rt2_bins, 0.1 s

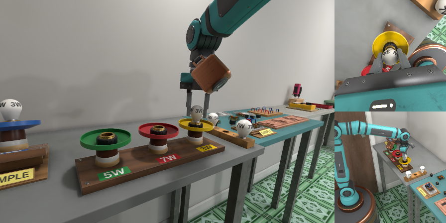R 621 -103 869, 0 0 -100, -70 -71 0, 39. Camera 226 237 978, 84 -50 -21, -50 -87 5

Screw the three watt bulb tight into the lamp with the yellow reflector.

0 129 128 128 128 128 86 175
